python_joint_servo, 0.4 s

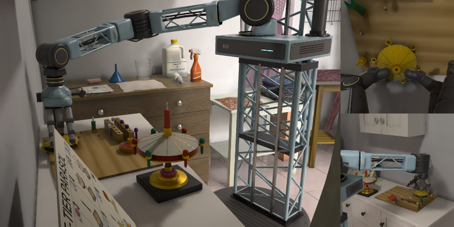R joints 54 96 82 76 -95 79 -52, 831 -244 863, 3 -1 -100, 26 96 0, 33, tips 0 -29 158, 30 125 157, 0 27 160, -30 125 157. Torso joints 638. Base. Camera 1204 899 1283, -58 -76 -30, -79 61 -2
arm.servo_j([0.938, 1.674, 1.423, 1.318, -1.657, 1.381, -0.907])
arm.gripper.move(0.033)
arm.move_thumb(0.000, -0.029, 0.158)
arm.move_index(0.030, 0.125, 0.157)
arm.move_middle(0.000, 0.027, 0.160)
arm.move_ring(-0.030, 0.125, 0.157)
torso.move(0.638)
base.move(0.000, 0.000, 0.000)

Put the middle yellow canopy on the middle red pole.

arm.servo_j([0.937, 1.695, 1.423, 1.311, -1.677, 1.375, -0.909])
arm.move_index(0.030, 0.124, 0.157)
